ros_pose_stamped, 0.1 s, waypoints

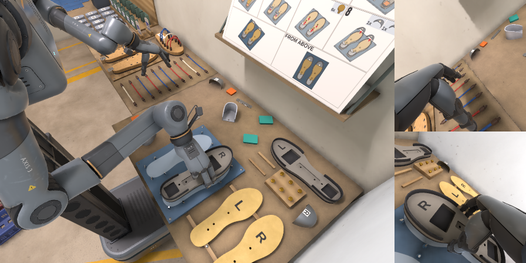R 333 -301 915, 1 1 -100, 5 -100 -1, 70, tips 17 5 124, 28 94 125, 6 88 124, -14 42 56. L 409 191 984, -1 0 -100, -100 0 1, 96, tips 17 13 122, 29 -106 123, 6 -107 125, -18 -107 121. Base. Camera 199 -577 1529, 27 54 -79, 86 -51 -6
right_pose: {position: {x: 0.3334, y: -0.3009, z: 0.9146}, orientation: {x: -1.000, y: -0.025, z: -0.003, w: 0.003}}
right_gripper: {position: 0.0697}
right_thumb: {thumb_x: 0.0166, thumb_y: 0.0048, thumb_z: 0.1239}
right_index: {index_x: 0.0278, index_y: 0.0935, index_z: 0.1247}
right_middle: {middle_x: 0.0056, middle_y: 0.0885, middle_z: 0.1244}
right_ring: {ring_x: -0.0135, ring_y: 0.0423, ring_z: 0.0562}
left_pose: {position: {x: 0.4085, y: 0.1910, z: 0.9839}, orientation: {x: 0.707, y: -0.707, z: -0.002, w: 0.003}}
left_gripper: {position: 0.0960}
left_thumb: {thumb_x: 0.0169, thumb_y: 0.0126, thumb_z: 0.1220}
left_index: {index_x: 0.0291, index_y: -0.1060, index_z: 0.1235}
left_middle: {middle_x: 0.0056, middle_y: -0.1069, middle_z: 0.1246}
left_ring: {ring_x: -0.0180, ring_y: -0.1070, ring_z: 0.1210}
base: {forward: 0.0000, left: 0.0000, turn_left: 0.000}

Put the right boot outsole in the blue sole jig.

right_pose: {position: {x: 0.3334, y: -0.3009, z: 0.8996}, orientation: {x: -1.000, y: -0.027, z: -0.003, w: 0.002}}
right_gripper: {position: 0.0559}
right_thumb: {thumb_x: 0.0214, thumb_y: 0.0500, thumb_z: 0.1148}
right_index: {index_x: 0.0259, index_y: 0.0693, index_z: 0.1239}
right_middle: {middle_x: 0.0056, middle_y: 0.0663, middle_z: 0.1203}
right_ring: {ring_x: -0.0134, ring_y: 0.0423, ring_z: 0.0562}
left_pose: {position: {x: 0.4082, y: 0.1902, z: 0.9838}, orientation: {x: 0.707, y: -0.707, z: 0.000, w: 0.000}}
